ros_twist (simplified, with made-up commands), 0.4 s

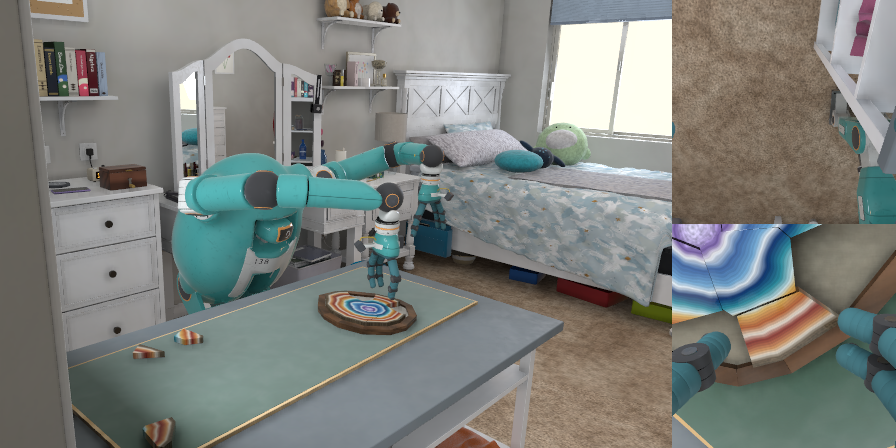R 602 -20 64, -3 2 -100, -92 39 3, 62, tips 0 -41 146, 12 39 147, -12 39 147. L 428 406 110, 0 0 -100, 0 -100 0, 126, tips 0 75 145, 12 -74 147, -12 -74 147. Base. Camera 1456 -1085 575, -67 70 -25, 71 70 2

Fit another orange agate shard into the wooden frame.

right_twist: {linear: {x: -0.032, y: -0.081, z: 0.052}, angular: {x: 0.00, y: 0.00, z: -0.17}}
right_gripper: {position: 0.052}
right_thumb: {thumb_x: 0.000, thumb_y: 0.013, thumb_z: 0.000}
right_index: {index_x: 0.000, index_y: -0.013, index_z: 0.000}
right_middle: {middle_x: 0.000, middle_y: -0.012, middle_z: 0.000}
left_twist: {linear: {x: 0.000, y: 0.000, z: 0.000}, angular: {x: 0.00, y: 0.00, z: 0.00}}
left_gripper: {position: 0.126}
left_thumb: {thumb_x: 0.000, thumb_y: 0.000, thumb_z: 0.000}
left_index: {index_x: 0.000, index_y: 0.000, index_z: 0.000}
left_middle: {middle_x: 0.000, middle_y: 0.000, middle_z: 0.000}
cmd_vel: {linear: {x: 0.000, y: 0.000}, angular: {z: 0.000}}
